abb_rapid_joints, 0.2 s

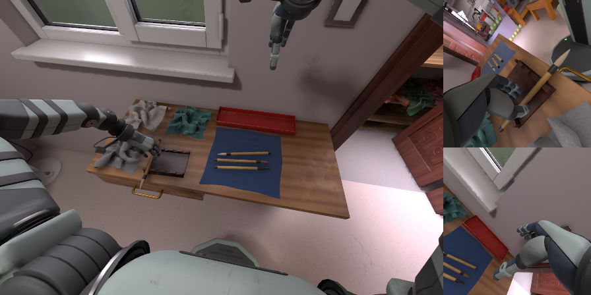R joints 152 2 60 70 72 -33 -24, 527 -31 1219, 0 0 -100, 100 0 0, 81, tips 13 -10 103, 18 89 104, 3 90 105, -11 90 102. L joints 133 53 6 94 13 -49 -130, 424 352 839, 0 1 -100, -1 100 1, 26, tips 13 -20 105, 18 -59 105, 3 -59 105, -10 -59 102. Torso joints 687. Base. Head 10 55. Camera 125 15 1409, 56 10 -82, 17 -98 0
T_ROB_R: MoveAbsJ [151.7,2.0,60.4,69.6,71.7,-32.9,-23.6], vmax, fine, tool0;
T_ROB_R: g_MoveTo 80.6;
T_ROB_R: Set_thumb [12.5,-10.3,103.3];
T_ROB_R: Set_index [17.8,89.0,104.3];
T_ROB_R: Set_middle [3.3,89.6,105.3];
T_ROB_R: Set_ring [-10.6,89.9,102.2];
T_ROB_L: MoveAbsJ [133.5,53.4,5.7,94.2,12.6,-49.4,-130.5], vmax, fine, tool0;
T_ROB_L: g_MoveTo 25.7;
T_ROB_L: Set_thumb [12.5,-20.2,104.6];
T_ROB_L: Set_index [17.5,-58.6,105.4];
T_ROB_L: Set_middle [3.0,-58.5,104.9];
T_ROB_L: Set_ring [-10.1,-58.5,102.3];
Set_torso [686.5];
Set_base [0.0,0.0,0.0];
Set_head [10.0,55.1];

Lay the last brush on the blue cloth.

T_ROB_L: MoveAbsJ [131.7,53.2,6.1,93.7,11.8,-48.8,-130.7], vmax, fine, tool0;
T_ROB_L: g_MoveTo 25.9;
T_ROB_L: Set_thumb [12.7,-20.4,104.6];
T_ROB_L: Set_index [17.5,-59.0,105.4];
T_ROB_L: Set_middle [3.1,-58.6,104.9];
T_ROB_L: Set_ring [-10.0,-58.6,102.3];
